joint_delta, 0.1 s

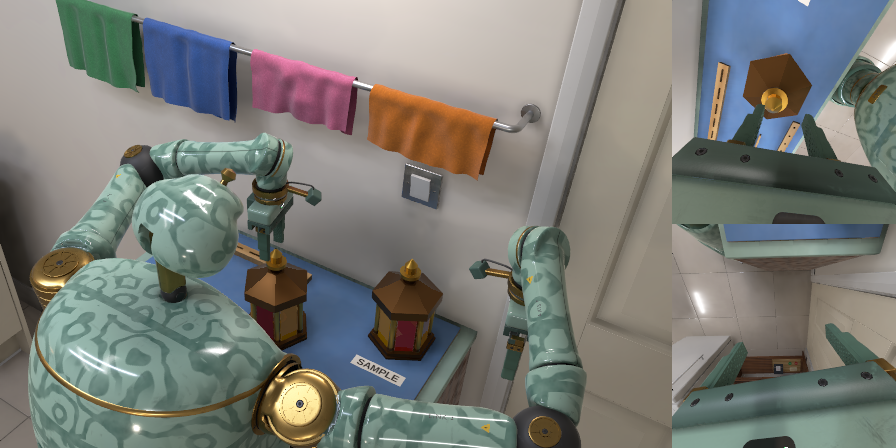R joints 128 76 -98 104 -132 140 -127, 411 -434 273, 0 -1 -100, 98 20 0, 110. L joints 105 24 -74 105 152 -136 -126, 424 77 259, 0 0 -100, -99 -17 -1, 53. Torso joints 317. Base. Camera -446 -561 1119, 70 39 -60, 52 -86 4

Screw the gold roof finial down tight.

L544514495577542534551502 B500500500
